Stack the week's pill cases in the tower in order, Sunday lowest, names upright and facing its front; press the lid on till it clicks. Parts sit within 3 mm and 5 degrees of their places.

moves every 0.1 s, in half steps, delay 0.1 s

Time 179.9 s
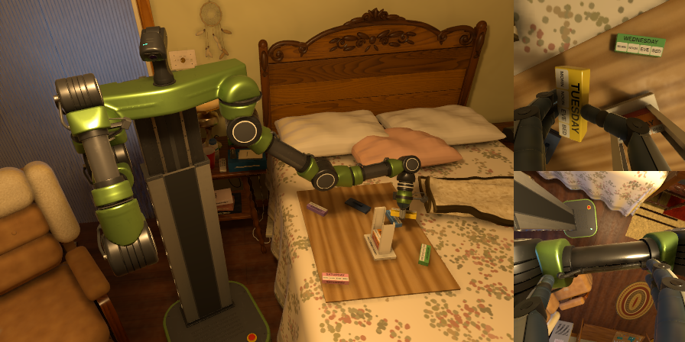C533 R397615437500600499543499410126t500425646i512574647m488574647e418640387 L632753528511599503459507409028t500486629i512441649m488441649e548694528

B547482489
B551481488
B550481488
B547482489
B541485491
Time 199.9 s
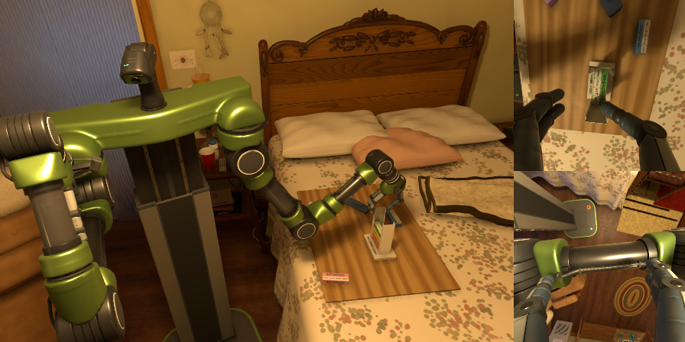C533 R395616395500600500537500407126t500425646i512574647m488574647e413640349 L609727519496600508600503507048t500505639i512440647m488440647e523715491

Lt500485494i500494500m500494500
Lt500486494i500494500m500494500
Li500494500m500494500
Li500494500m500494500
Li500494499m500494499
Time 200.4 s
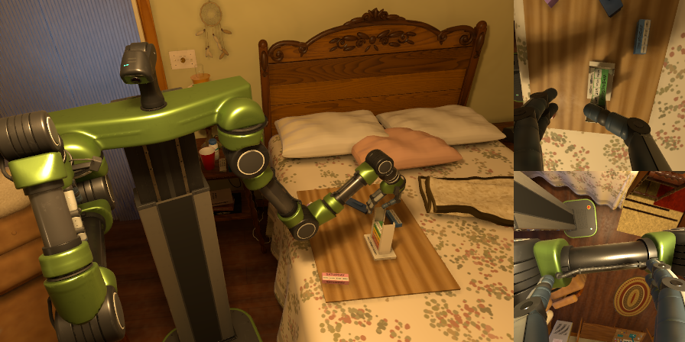C533 R395616395500600500537500407126t500425646i512574647m488574647e413640349 L609727519496600508600503507040t500488632i512431647m488431647e523715491

Li500493499m500493499
Li500493498m500493498
hold
hold
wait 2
B496501501
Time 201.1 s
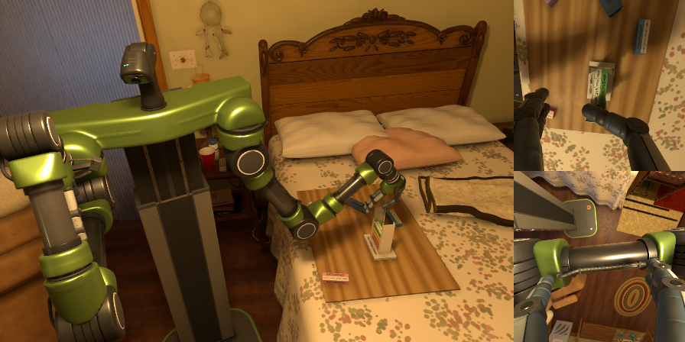C533 R395616395500600500537500407126t500425646i512574647m488574647e413640349 L609727519496600508600503507047t500487632i512422645m488422645e523715491

B486505504
B472510508
B459515511
B450518513
B447519514
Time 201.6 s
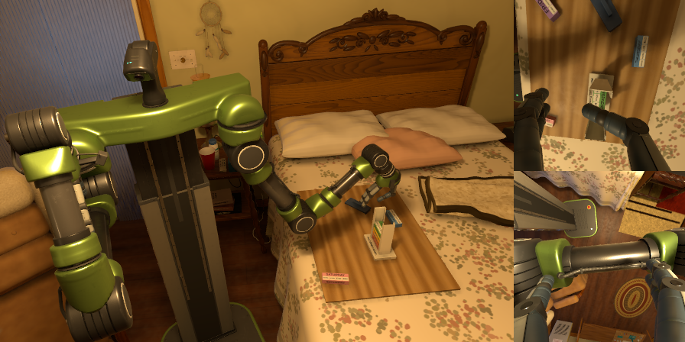C533 R396616407500600501540501408126t500425646i512574647m488574647e416639366 L607726537496600509599503510047t500487632i512422645m488422645e521715512

B450518514
B458515512
B470510508
B485505504
B492503503
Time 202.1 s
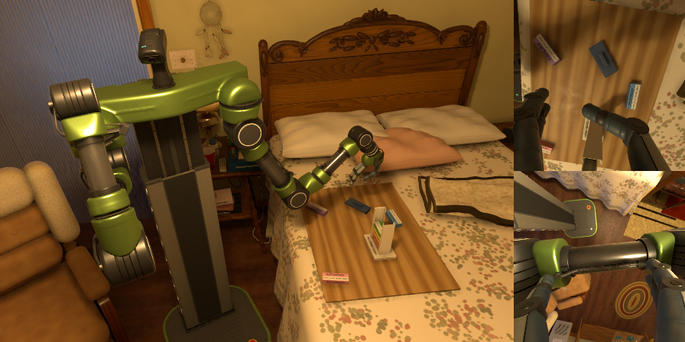C533 R398616432500600500544500410126t500425646i512574647m488574647e418640386 L603727570495600507599503514047t500487632i512422645m488422645e519715535

B485507505
B470514509
B457519512
B449522514
B448523514
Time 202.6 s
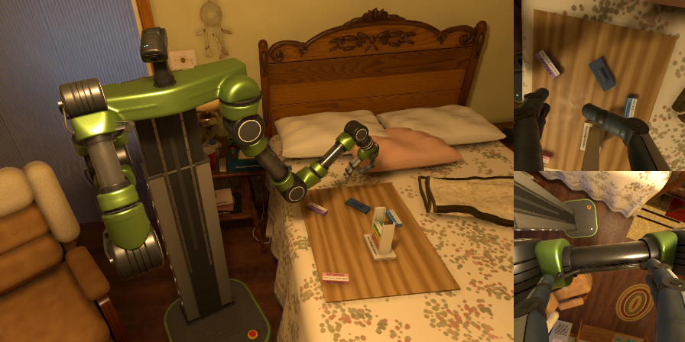C533 R400616444500600501546501411126t500425646i512574647m488574647e423639405 L600726589495600508599503517047t500487632i512422645m488422645e517715558

B452521513
B462516511
B475511507
hold
hold
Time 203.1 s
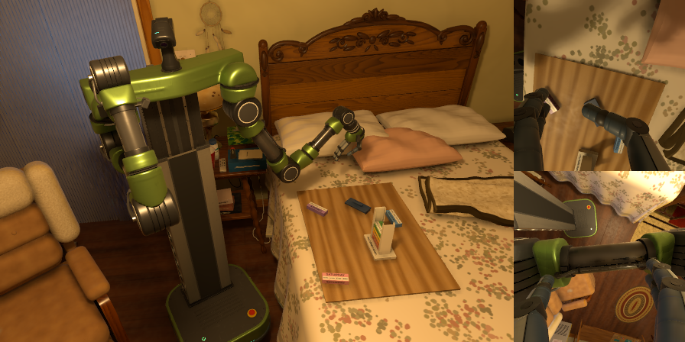C533 R401616468500600500550500413126t500425646i512574647m488574647e425640424 L596727620495600507598503521047t500487632i512422645m488422645e515715579

hold
hold
hold
hold
hold
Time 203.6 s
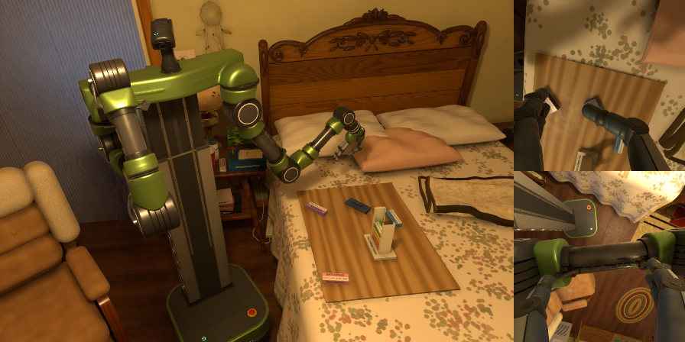C533 R402616466500600500550500413126t500425646i512574647m488574647e426640424 L596727618495600508598504521047t500487632i512422645m488422645e515715579

hold
hold
hold
hold
hold
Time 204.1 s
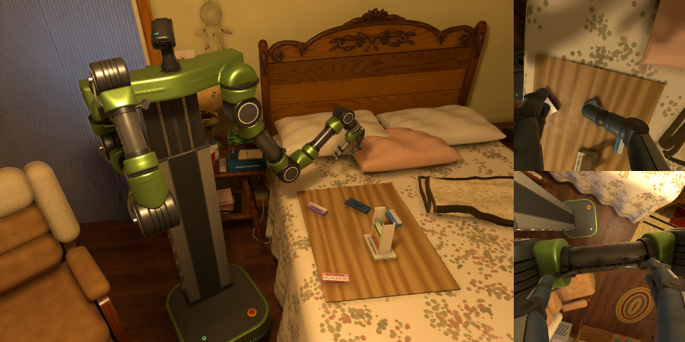C533 R401616466500600500550500413126t500425646i512574647m488574647e425640424 L596727618495600508598503520047t500487632i512422645m488422645e515715579

hold
L506508486504522505500
L516520470509544510500
L528532452513568517500
L534540444516584518500
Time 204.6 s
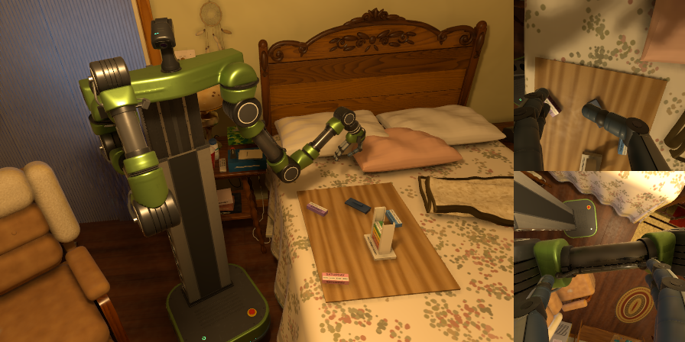C533 R401616467500600500550500413126t500425646i512574647m488574647e425640424 L598729616493599511600507507047t500487632i512422645m488422645e516715578

L537546440516594520500
L538548437516598518500
L538548435516598518500
L537548433513600517500
L535550434513600517500
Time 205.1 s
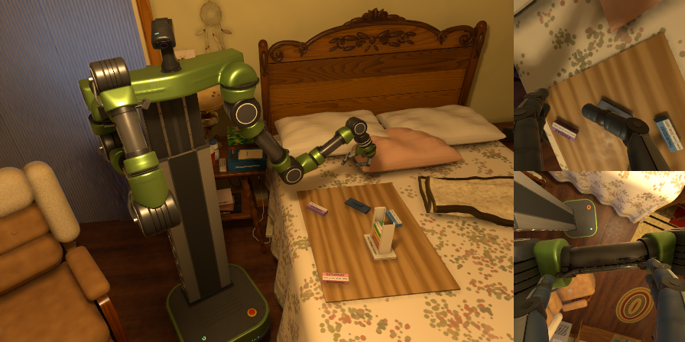C533 R402616467500600500550500413126t500425646i512574647m488574647e425640424 L606738604492595529581523447047t500487632i512422645m488422645e520713573

L536550436513600515500
L536550436512600513500
L536550436510602514500
L533550434510602514500
L531548435508602512500
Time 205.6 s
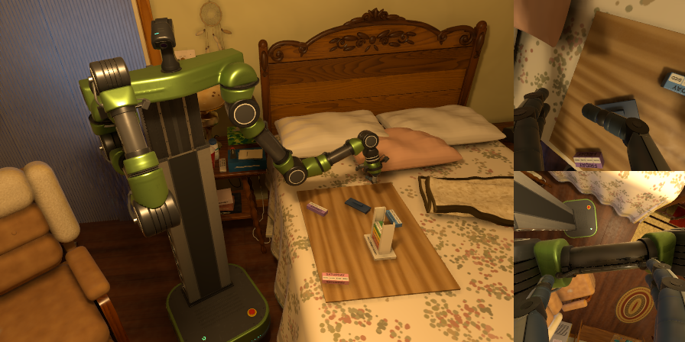C533 R401616467500600500550500413126t500425646i512574647m488574647e425640424 L614749591506592539524537410047t500487632i512422645m488422645e524712569

L531548435508602512500
L529548435505602511500
L529546433503602512500
L525544435503602512500
L523544435503602512500
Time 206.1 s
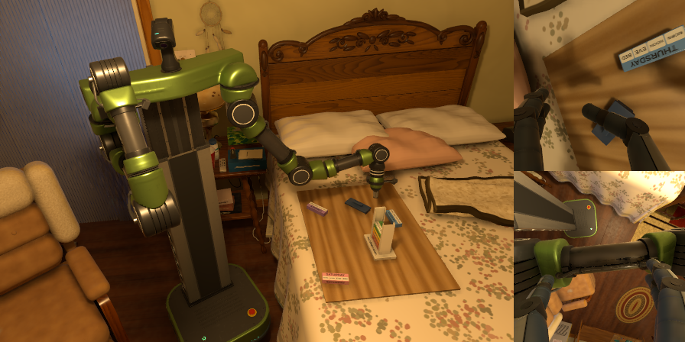C533 R401616467500600500550500413126t500425646i512574647m488574647e425640424 L621759577525591532456540420048t500487632i512422645m488422645e530708565

L521546436501600510500
L515546437501596510500
L512544440500590508500
L507538450500580506500
L503530460499564504500
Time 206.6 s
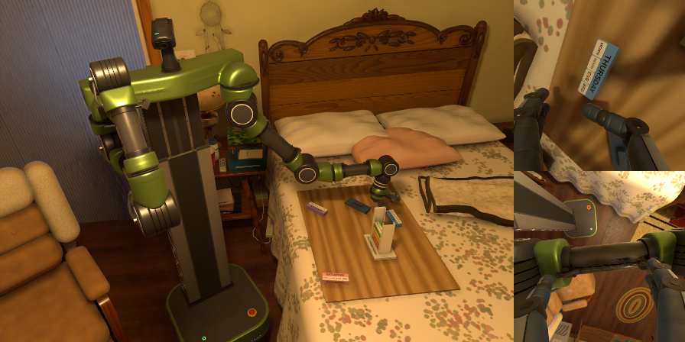C533 R402616467500600500550500413126t500425646i512574647m488574647e425640424 L625768565533593515415537462048t500487632i512422645m488422645e535704562

L499520473499542504500
hold
hold
hold
hold
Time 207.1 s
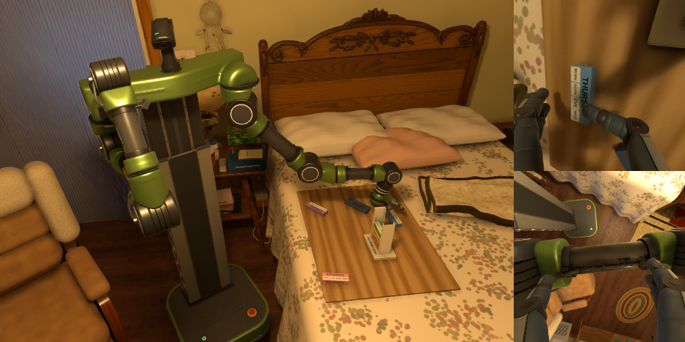C533 R401616467500600500550500413126t500425646i512574647m488574647e425640424 L626773559534594505407534489048t500487632i512422645m488422645e538702560

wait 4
L498508501
L496518501
L496528501
L496532501
L498530501499502498500
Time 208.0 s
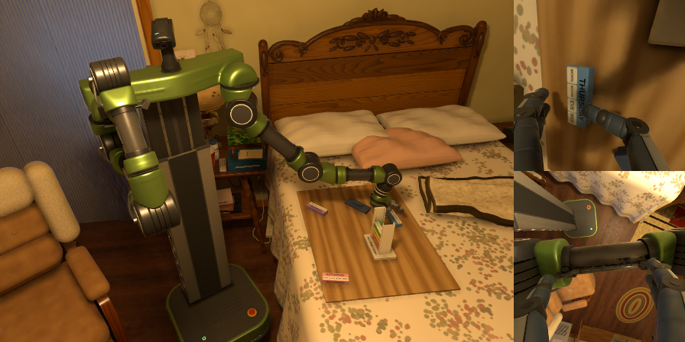C533 R401616467500600500550500413126t500425646i512574647m488574647e425640424 L626776559534594505407534488048t500487632i512422645m488422645e539701560

L498526501
L498518501
L498512501
hold
hold
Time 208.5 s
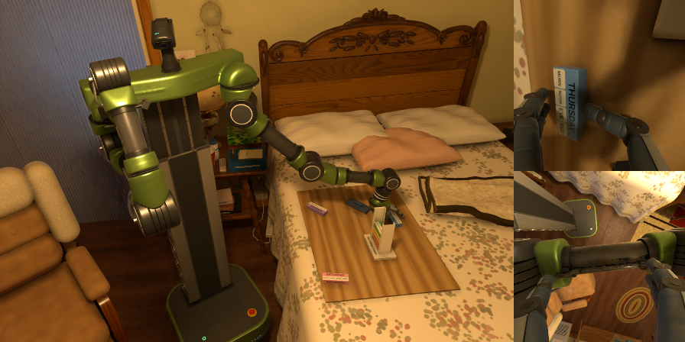C533 R401616467500600500550500413126t500425646i512574647m488574647e425640424 L626781559534594504407535489048t500487632i512422645m488422645e539700560

hold
hold
Lt500496496i500504501m500503501
Li500513504m500513504
Li500513504
Li500513503m500512503
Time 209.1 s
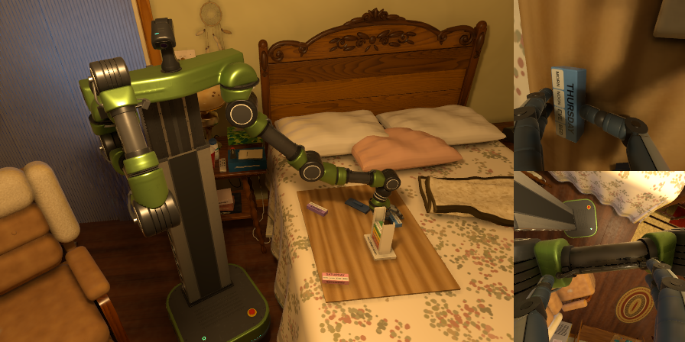C533 R401616467500600500550500413126t500425646i512574647m488574647e425640424 L626781559534594504407535489035t500484628i512432648m488431648e540700560

Lt500499499i500510502m500510502
Lt500498499i500512502m500511502
Lt500497498i500515502m500514502
Lt500495497i500518503m500516503
Lt500494496i500519503m500518503
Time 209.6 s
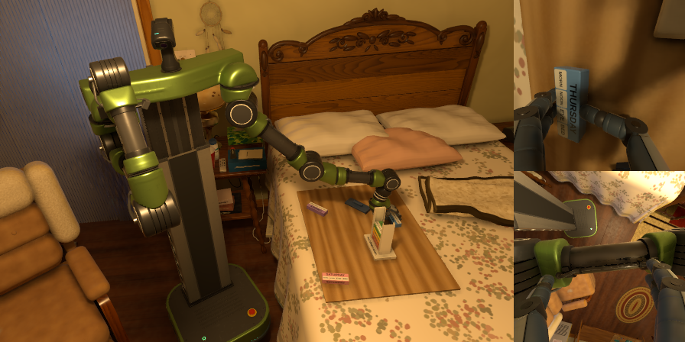C533 R401616467500600500550500413126t500425646i512574647m488574647e425640424 L626781559535594504407535489029t500485629i512438649m488438649e539700560

Lt500492493i500519502m500519502
Lt500490491i500519502m500519502
L496502501
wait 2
L496480501
L499458502498502501500
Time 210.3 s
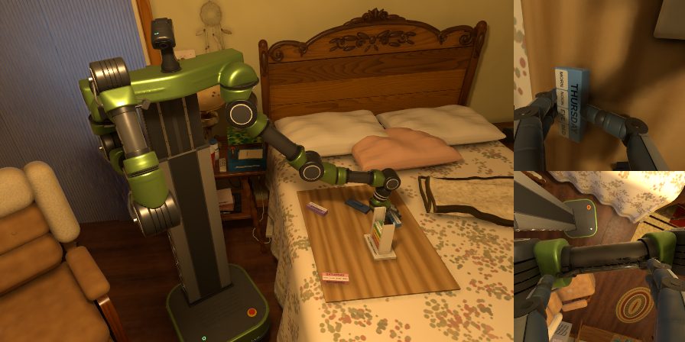C533 R401616467500600500550500413126t500425646i512574647m488574647e425640424 L626781559535594504407535489028t500485630i512439649m488439649e539701560

L509430508494518500500
L521412515489538497500
L530402516484564494500
L537398512483582492500
L535398500485594490500
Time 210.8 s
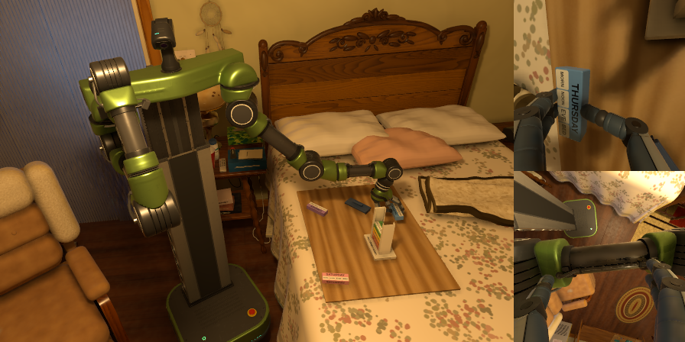C533 R401616467500600500550500413126t500425646i512574647m488574647e425640424 L630766561535593490407536509028t500485630i512440649m488440649e541699563

L531400485488600489500
L523400471490602488500
L518400460494602487500
L514400454496602487500
L508400450498602486500
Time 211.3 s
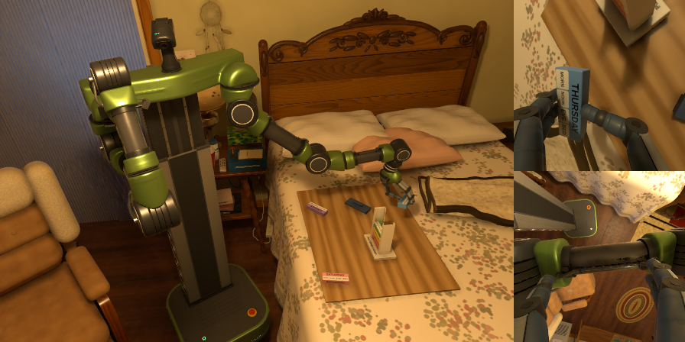C533 R402616467500600500550500413126t500425646i512574647m488574647e425640423 L636746556525589461437545563028t500485630i512440649m488440649e547692563

L502404449499602488500
L495410447499602488500
L486420446501604489500
L480430443501604489500
L470442440504604491500
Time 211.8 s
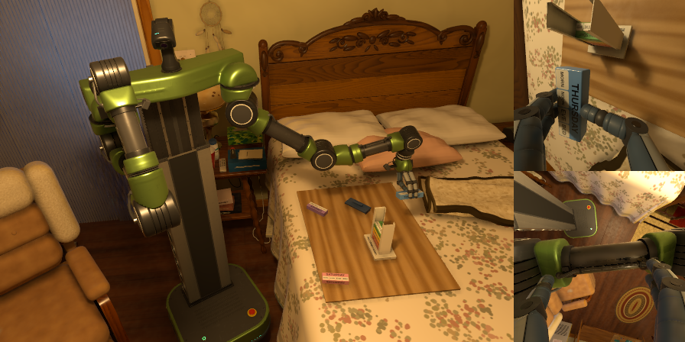C533 R402616467500600500550500413126t500425646i512574647m488574647e425640423 L635728545499587451498549587028t500485630i512440649m488440649e552687558

L464458440504602491500
L458474439505602490500
L456490440505602490500
L454508440507602490500
L453524439507602490500
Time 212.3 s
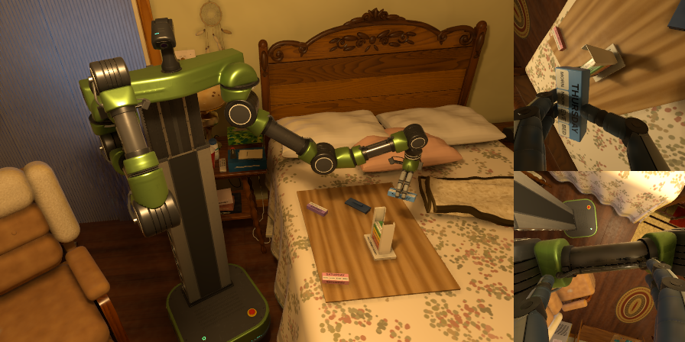C533 R401616467500600500550500413126t500425646i512574647m488574647e425640424 L628722532473590465560544567028t500485630i512440649m488440649e549689550

L452536441507598490500
L454542447507590490500
L460542453507578490500
L466536462506562492500
L478522475505540495500
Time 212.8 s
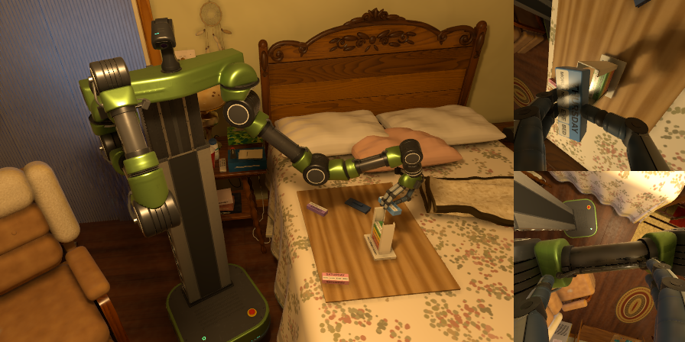C533 R401616466500600500550500413126t500425646i512574647m488574647e425640424 L619730522465593492591536518028t500485630i512440649m488440649e541697543

hold
L493502498499508498500
L496500501
hold
L498498501500500500500
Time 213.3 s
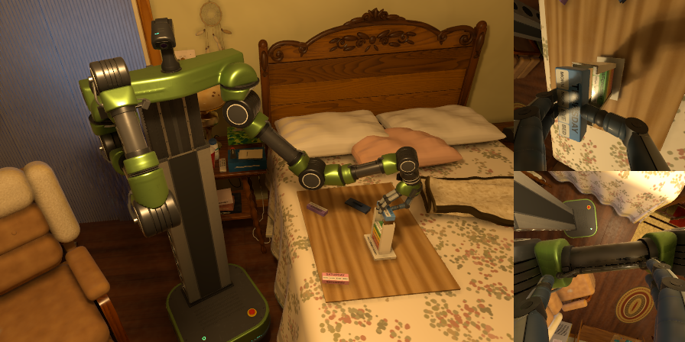C533 R402616467500600500550500413126t500425646i512574647m488574647e426640424 L617732520466594498594534506028t500485630i512440649m488440649e539698542

hold
hold
hold
L494498502501500496500
L495500504502500491500
L494506502502500491500
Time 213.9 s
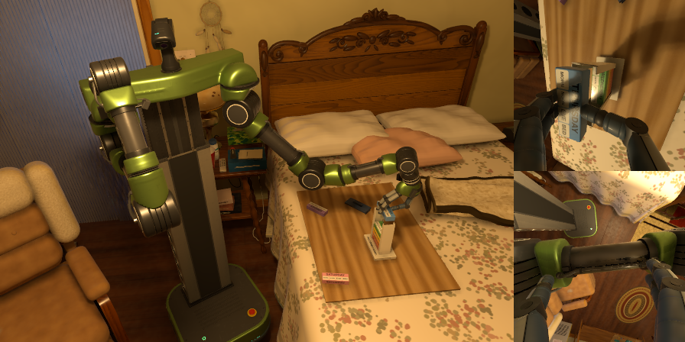C533 R402616467500600500550500413126t500425646i512574647m488574647e425640424 L617733520467595498594533506028t500485630i512440649m488440649e539699542

L496510501
L496516501
L496520501
L498522501
L498524501
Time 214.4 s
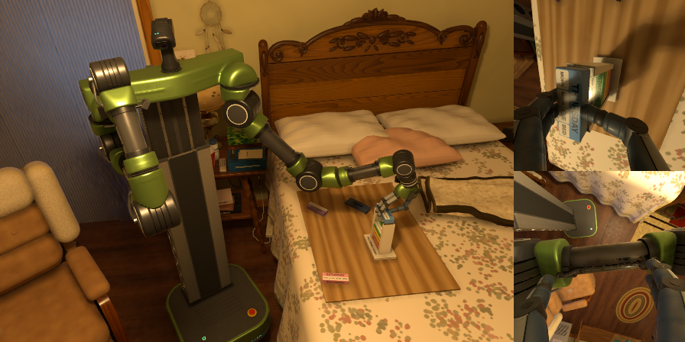C533 R402616467500600500550500413126t500425646i512574647m488574647e425640424 L617736520470595498595530507028t500485630i512440649m488440649e537701542

L496532501
L496540501499500498500
L496554501
L498562501
L498560501
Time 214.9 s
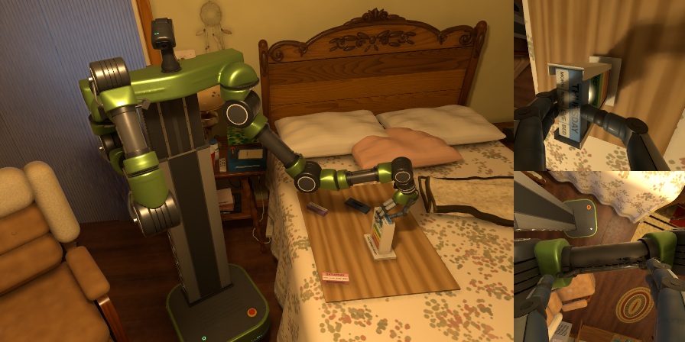C533 R401616467500600500550500413126t500425646i512574647m488574647e425640424 L617746520470595498595530507028t500485630i512440649m488440649e535702543

L498550501
L498536501
L496522501
L496510501
hold
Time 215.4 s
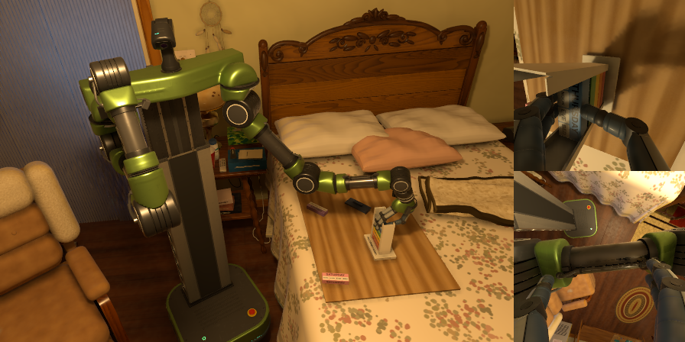C533 R401616467500600500550500413126t500425646i512574647m488574647e425640424 L617753520470595498595530506028t500485630i512440649m488440649e534703543

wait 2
Lt500503503i500496501m500496501
Lt500505505i500497501m500497501
Lt500507506
Lt500507505i500497500m500497500
Lt500502501i500494499m500494499
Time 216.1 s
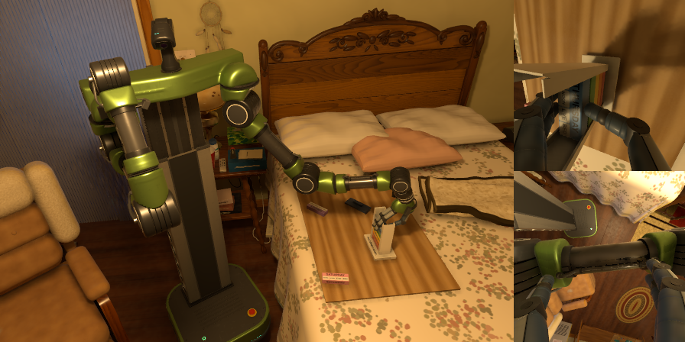C533 R401616467500600500550500413126t500425646i512574647m488574647e425640424 L617754520470595498595530506038t500492636i512436650m488436650e534703543

Lt500497498i500492498m500492498
Lt500495496i500489496m500488496
Li500491496
Li500493497m500494497
hold
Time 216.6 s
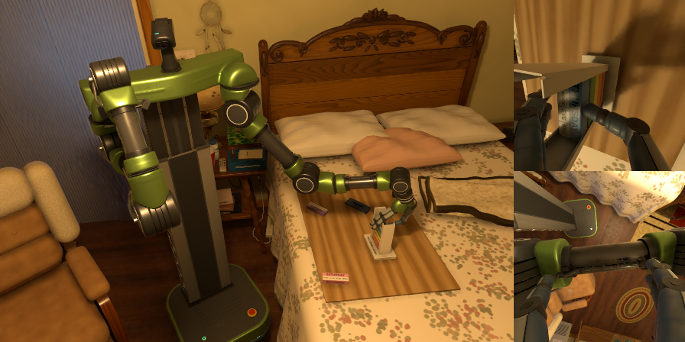C533 R401616467500600500550500413126t500425646i512574647m488574647e425640424 L617754520470595498595530506048t500488633i512423646m488423646e534703543

Lt500498499m500499499
Lt500498498
Lt500497498
Lt500497497
hold
L496498501
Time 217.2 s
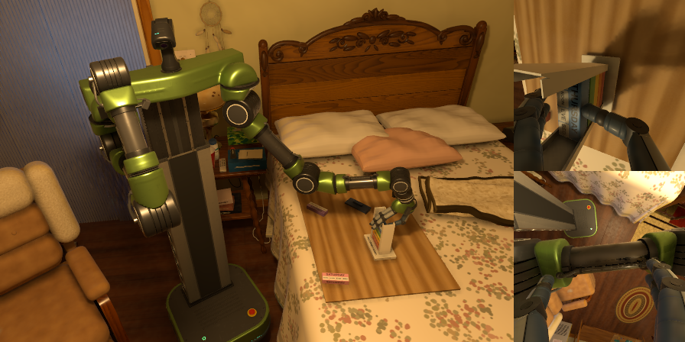C533 R402616467500600500550500413126t500425646i512574647m488574647e425640424 L617754520470595498595530506047t500486631i512422645m488422645e534703543

Lt500499499
Lt500500501
L496488501t500501502
L496474501t500501502
L498452501
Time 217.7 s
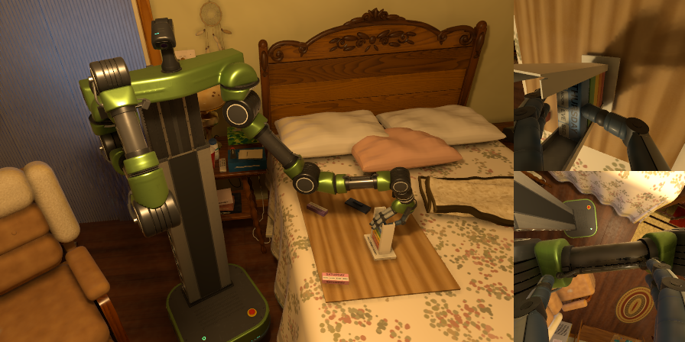C533 R402616467500600500550500413126t500425646i512574647m488574647e425640424 L617753520470595498595530507048t500488633i512422645m488422645e534703543

L498434501
L498422501t500499498
L496418501
L496420501
L496426501
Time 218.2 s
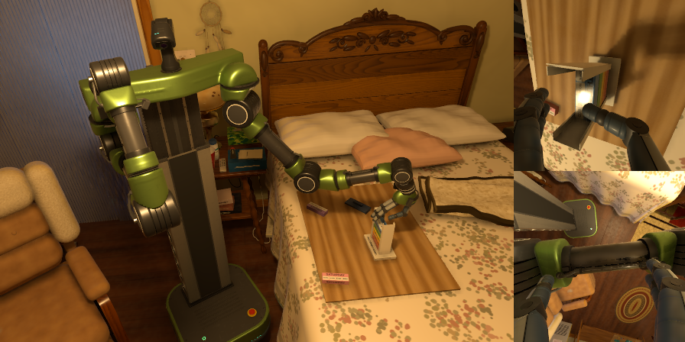C533 R401616467500600500550500413126t500425646i512574647m488574647e425640424 L617742520471596498595529507048t500487632i512422645m488422645e535702543

L498444501
L498464501
hold
hold
hold
